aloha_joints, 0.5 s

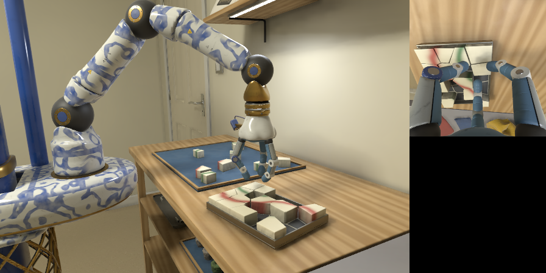R joints 32 39 -13 85 9 57 -24, 462 -339 73, 0 0 -100, 92 -39 0, 37, tips 0 -27 146, 23 13 146, -22 13 146. Torso joints 528. Base. Camera 64 -911 310, 40 89 -19, 91 -42 -4
[0.553, 0.673, -0.219, 1.489, 0.162, 1.002, -0.416, 0.26, 0.000, -0.027, 0.146, 0.023, 0.013, 0.146, -0.022, 0.013, 0.146, 0.528, 0.000, 0.000, 0.000]

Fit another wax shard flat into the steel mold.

[0.279, 0.494, -0.217, 1.791, 0.144, 0.882, -0.169, 0.27, 0.000, -0.028, 0.147, 0.024, 0.014, 0.147, -0.023, 0.014, 0.147, 0.528, 0.000, 0.000, 0.000]
